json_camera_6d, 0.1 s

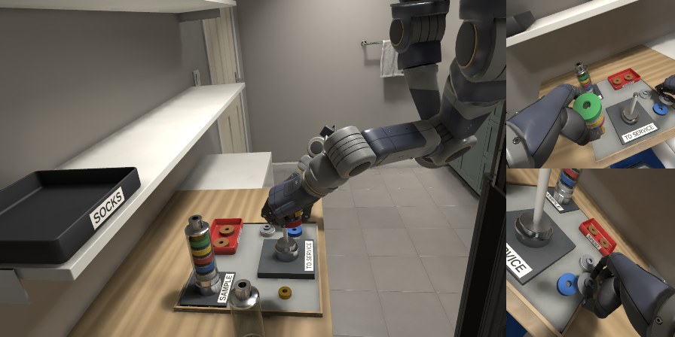R 116 150 1075, 10 91 40, -99 14 -7, 9, tips 17 30 107, 18 62 108, 6 45 63, -10 43 56, -22 42 51. L 81 109 737, 15 69 71, 98 -3 -17, 41, tips 16 -17 124, 24 -73 125, 6 -73 125, -10 -43 56, -22 -42 51. Base. Camera 632, -10 -91 -40
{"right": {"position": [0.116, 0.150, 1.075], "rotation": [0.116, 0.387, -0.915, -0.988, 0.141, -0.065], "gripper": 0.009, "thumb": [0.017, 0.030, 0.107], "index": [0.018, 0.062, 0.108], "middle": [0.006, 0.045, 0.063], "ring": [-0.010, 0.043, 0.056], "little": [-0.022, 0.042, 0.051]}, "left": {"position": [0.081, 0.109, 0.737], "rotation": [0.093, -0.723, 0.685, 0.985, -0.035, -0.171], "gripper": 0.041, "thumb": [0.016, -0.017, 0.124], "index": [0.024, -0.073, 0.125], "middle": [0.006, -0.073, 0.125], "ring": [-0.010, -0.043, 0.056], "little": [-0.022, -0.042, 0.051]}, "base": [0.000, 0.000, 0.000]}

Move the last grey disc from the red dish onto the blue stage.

{"right": {"position": [0.120, 0.163, 1.069], "rotation": [0.116, 0.387, -0.915, -0.988, 0.141, -0.066], "gripper": 0.000, "thumb": [0.017, 0.037, 0.102], "index": [0.020, 0.050, 0.102], "middle": [0.006, 0.045, 0.063], "ring": [-0.010, 0.043, 0.056], "little": [-0.021, 0.042, 0.051]}, "left": {"position": [0.081, 0.108, 0.737], "rotation": [0.093, -0.723, 0.685, 0.985, -0.035, -0.171], "gripper": 0.026, "thumb": [0.017, -0.043, 0.118], "index": [0.022, -0.063, 0.123], "middle": [0.006, -0.060, 0.120], "ring": [-0.010, -0.043, 0.055], "little": [-0.021, -0.041, 0.051]}, "base": [0.000, 0.000, 0.000]}
